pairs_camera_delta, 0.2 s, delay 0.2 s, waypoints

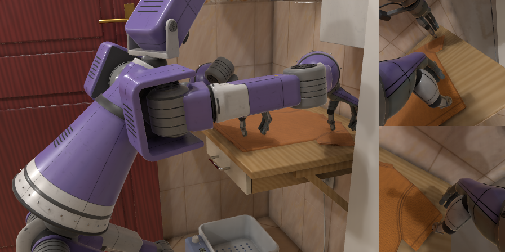R 484 -1 1234, 5 94 33, 99 -8 8, 45, tips 15 17 124, 21 77 125, 4 77 125, -12 77 122. L 204 16 1222, 5 94 33, -98 12 -19, 45, tips 15 -17 124, 21 -76 125, 4 -77 125, -12 -77 122. Base. Camera 1268, -5 -94 -33

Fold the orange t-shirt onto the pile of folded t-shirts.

R: position x=+7 y=+15 z=-48 rotation rx=+0.0 ry=+0.2 rz=+0.2 thumb thumb_x=+0 thumb_y=+0 thumb_z=+0 index index_x=+0 index_y=+0 index_z=+0 middle middle_x=+0 middle_y=+0 middle_z=+0 ring ring_x=+0 ring_y=+0 ring_z=+0 | L: position x=+7 y=+10 z=-31 rotation rx=-0.1 ry=-0.8 rz=-0.3 grip=-1 thumb thumb_x=+0 thumb_y=+0 thumb_z=+0 index index_x=+0 index_y=-1 index_z=+0 middle middle_x=+0 middle_y=+0 middle_z=+0 ring ring_x=+0 ring_y=+0 ring_z=+0 | base forward=+7 left=+4 turn_left=+3.2
